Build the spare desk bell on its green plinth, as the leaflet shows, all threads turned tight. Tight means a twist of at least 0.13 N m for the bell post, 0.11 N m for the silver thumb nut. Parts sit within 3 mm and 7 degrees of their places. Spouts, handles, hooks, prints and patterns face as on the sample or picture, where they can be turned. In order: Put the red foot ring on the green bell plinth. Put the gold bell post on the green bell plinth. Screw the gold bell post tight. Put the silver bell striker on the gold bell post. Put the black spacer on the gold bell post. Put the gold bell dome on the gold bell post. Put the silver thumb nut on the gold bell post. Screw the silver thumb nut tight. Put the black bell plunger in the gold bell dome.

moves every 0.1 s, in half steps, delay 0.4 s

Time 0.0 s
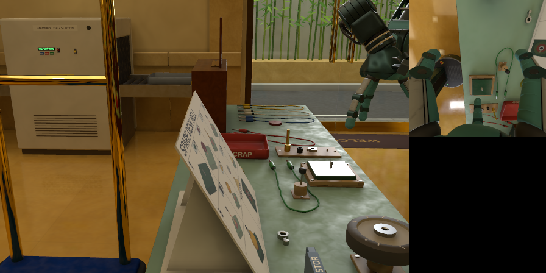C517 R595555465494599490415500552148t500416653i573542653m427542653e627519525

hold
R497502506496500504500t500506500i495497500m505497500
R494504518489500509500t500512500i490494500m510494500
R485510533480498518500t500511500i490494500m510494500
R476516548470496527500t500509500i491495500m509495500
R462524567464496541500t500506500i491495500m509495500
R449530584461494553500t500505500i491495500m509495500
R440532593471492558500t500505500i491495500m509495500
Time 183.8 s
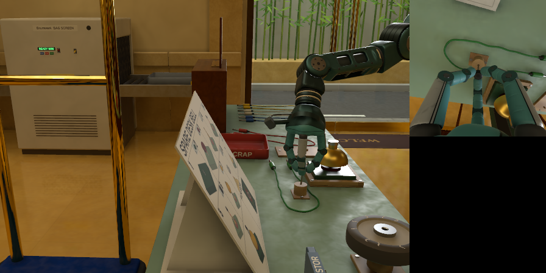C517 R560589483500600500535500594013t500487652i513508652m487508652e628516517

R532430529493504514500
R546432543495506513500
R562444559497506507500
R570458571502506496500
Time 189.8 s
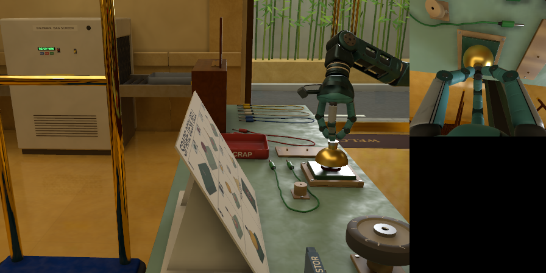C517 R587577511503600498542500591018t500484652i515509653m485509652e655539533

Rm498501500
hold
hold
R500498500
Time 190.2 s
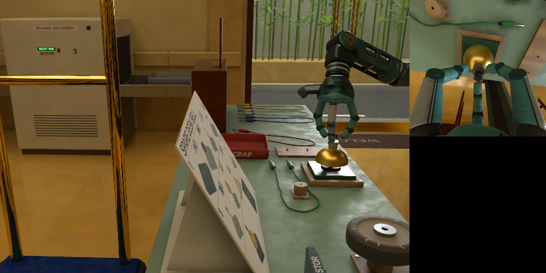C517 R587577511503600498542500591042t500470652i525515653m475515652e655539533

R500492500
R500480500
R508464502499500506500
R519450504498500516500
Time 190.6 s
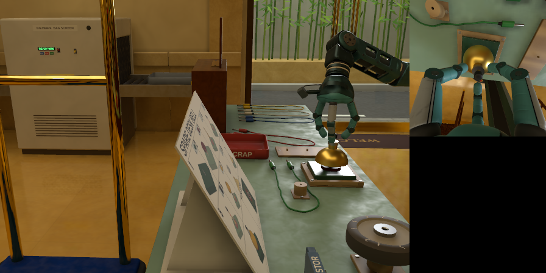C517 R587577511503600498542500591045t500469652i527515653m474515652e655539533

R537444509494500531500
R557444512490500546500
R566448516489500551500
R562454513492500549500
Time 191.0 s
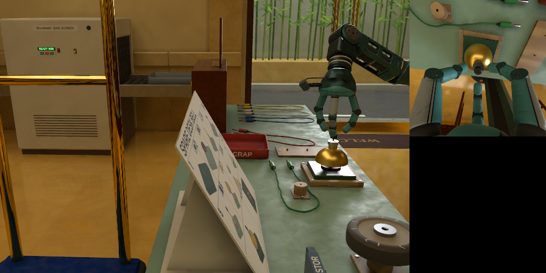C517 R588571511500600498542502591045t500469652i527515653m474515652e655539533

R548464511494500541500
R531476506496500527500
R514488503497500514500
hold
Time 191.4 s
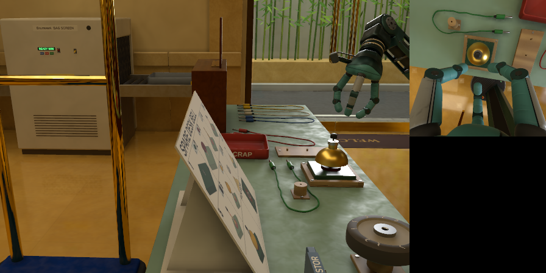C517 R600558514463593491537524590045t500469652i527515653m474515652e681547535

hold
hold
hold
hold
